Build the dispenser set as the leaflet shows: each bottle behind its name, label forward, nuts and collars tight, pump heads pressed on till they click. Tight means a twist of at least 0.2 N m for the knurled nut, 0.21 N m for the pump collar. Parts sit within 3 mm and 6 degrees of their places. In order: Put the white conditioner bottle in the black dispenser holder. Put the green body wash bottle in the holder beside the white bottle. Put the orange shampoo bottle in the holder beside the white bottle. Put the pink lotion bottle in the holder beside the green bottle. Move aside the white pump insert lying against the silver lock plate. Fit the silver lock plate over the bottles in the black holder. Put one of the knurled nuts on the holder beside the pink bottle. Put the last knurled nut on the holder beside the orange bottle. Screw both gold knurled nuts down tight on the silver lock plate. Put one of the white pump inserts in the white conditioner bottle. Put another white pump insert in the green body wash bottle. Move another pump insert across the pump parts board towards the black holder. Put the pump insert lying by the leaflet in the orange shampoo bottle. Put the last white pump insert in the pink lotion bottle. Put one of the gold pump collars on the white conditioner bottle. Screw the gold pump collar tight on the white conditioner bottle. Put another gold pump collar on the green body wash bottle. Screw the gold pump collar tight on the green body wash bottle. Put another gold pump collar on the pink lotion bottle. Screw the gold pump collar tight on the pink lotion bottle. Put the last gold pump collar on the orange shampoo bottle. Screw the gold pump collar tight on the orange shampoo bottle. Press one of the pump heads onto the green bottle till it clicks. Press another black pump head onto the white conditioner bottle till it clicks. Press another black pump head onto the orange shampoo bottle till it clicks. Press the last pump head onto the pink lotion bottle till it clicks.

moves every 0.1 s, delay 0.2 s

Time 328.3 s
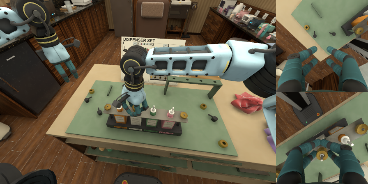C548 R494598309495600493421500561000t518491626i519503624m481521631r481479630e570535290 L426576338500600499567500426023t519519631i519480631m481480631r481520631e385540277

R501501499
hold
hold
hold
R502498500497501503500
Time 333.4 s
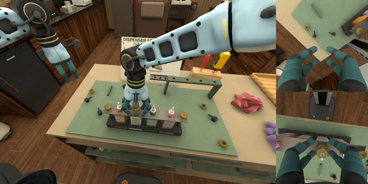C548 R498599309502599485402500481038t518472631i519527631m481528631r481471631e551509276 L426577338500600500567500426023t519519631i519480631m481480631r481520631e385540277

R508500504500433500500r500501500
R507500505500432500500
R505500507501432500500e506508506
R504500508501432500500e507507506
R502499508501432500500e508507506
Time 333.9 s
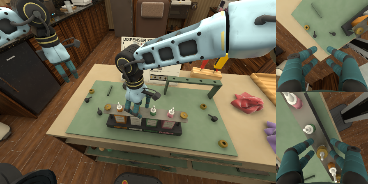C548 R501599312514599494463499407040t518472631i519528631m481529631r481471631e555514280 L426576338500600499567500426023t519519631i519480631m481480631r481520631e385540277

R500499508500432500500e511508507
R498499507500432500500
R496500507500433500500
R495500506501433500500
R494500504501432500500
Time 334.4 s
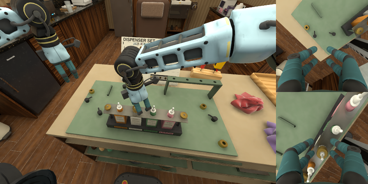C548 R501599316512599508559499419040t518472631i519528631m481529631r481471631e560517282 L426577338500600499567500426023t519519631i519480631m481480631r481520631e385540277

R493499502500432501500
R492499501500432501500e517514506
R492499499500432500500e516515506
R492499498500432500500e515517507
R492499496500432501500e515519508
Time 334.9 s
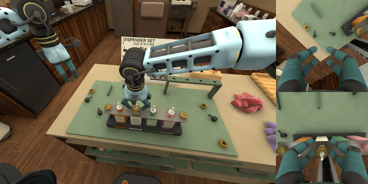C548 R496598317498599515599500516040t518472631i519528631m481529631r481471631e567522285 L426576338500600499567500426023t519519631i519480631m481480631r481520631e385540277

R493500494500432501500
R494500493500432501500
R496500491500432501500
R497500491500432501500
R499500490500432500500
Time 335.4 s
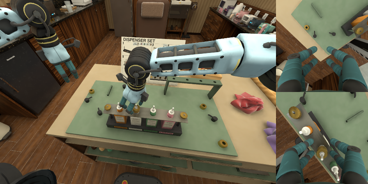C548 R493599315487599507548500588040t518472631i519528631m481529631r481471631e572531288 L426577338500600499567500426023t519519631i519480631m481480631r481520631e385540277

R501500490500432500500e500516505
R503500490500432500500
R504500490500432501500
R505499491500433501500
R506499492500442500500
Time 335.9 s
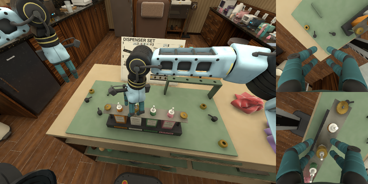C548 R493599311487599493452500588040t518472631i519528631m481529631r481471631e573539291 L426576338500600499567500426023t519519631i519480631m481480631r481520631e385540277

R506500494500454500500
R504500496500471500500
hold
hold
hold
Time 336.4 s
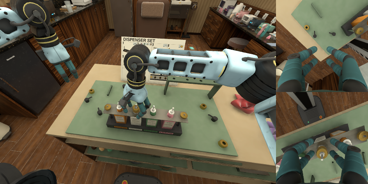C548 R495599309493599486410500543040t518472631i519528631m481529631r481471631e572543292 L426576338500600499567500426023t519519631i519480631m481480631r481520631e385540277

hold
R501500499t500506500i500494500m500494500r500506500
R501500499499504500500t500512500i500488500m500488500r500512500
R500500500499514500500t500511500m500488500r500512500
R498500501499527500500t500505498i500492498m500492498r500508498e503494498
R496500503500544500500t500507496i500487495m500484494r500516494
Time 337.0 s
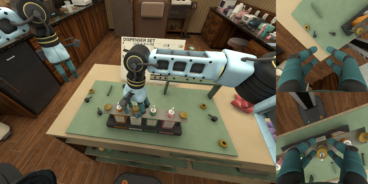C548 R495599309493599486412500547021t518481631i519519631m481522632r481478632e572543292 L426576338500600499567500426023t519519631i519480631m481480631r481520631e385540277

R496501505500556500500t500512494i500479490m500475489r500526488
R496500506500564500500t500512495i500481491m500473488r500527488
R498500507500567500500i500488494r500527488
R499500508500568500500t500504498i500494497e501482494
R501500508500568500500
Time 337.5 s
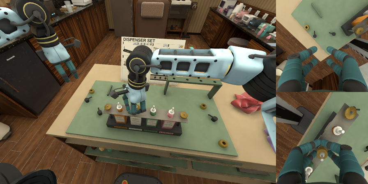C548 R493599312485599496481501598000t518491626i519503625m481521631r481479631e573538291 L426576338500600499567500426023t519519631i519480631m481480631r481520631e385540277

R503499508501568500500
R505499507501568500500
R507500507501569500500
R508500505500569500500e488478493
R508500503500568500500
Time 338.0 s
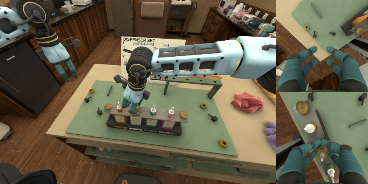C548 R494599316488599510566500575000t518491626i519503625m481521631r481479631e572530288 L426576338500600499567500426023t519519631i519480631m481480631r481520631e385540277

R509500502501568500500
R510499500501568500500
R511499499501569500500
R510500497500569500500e480485493
R509500495500568500500
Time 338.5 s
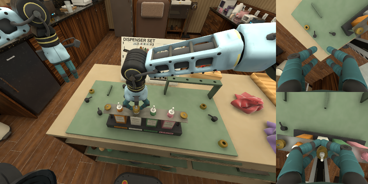C548 R498599318502599515599501485000t518491626i519503625m481521631r481479631e566522285 L426576338500600499567500426023t519519631i519480631m481480631r481520631e385540277

R508500493500568499500
R507500492500568499500
R505500491500568499500
R504500490500568500500
R502500490500568500500e485492494
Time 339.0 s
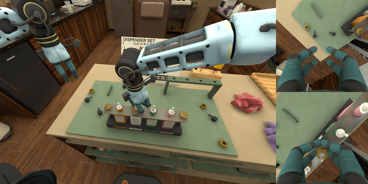C548 R501599315514599506540500408000t518491626i519503625m481521631r481479631e559517282 L426576338500600499567500426023t519519631i519480631m481480631r481520631e385540277

R501500490500568499500
R498500490500568499500
R496500491500568499500
R495500492500568500500
R494500493500568500500
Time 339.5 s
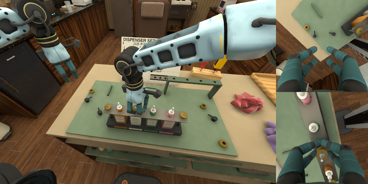C548 R500600311512599490435500424000t518491626i519503625m481521631r481479631e553513279 L426577338500600499567500426023t519519631i519480631m481480631r481520631e385540277

R493500495500568500500
R492500496500567500500
R493499498500558500500
R495500499500547500500
R497500500500529500500
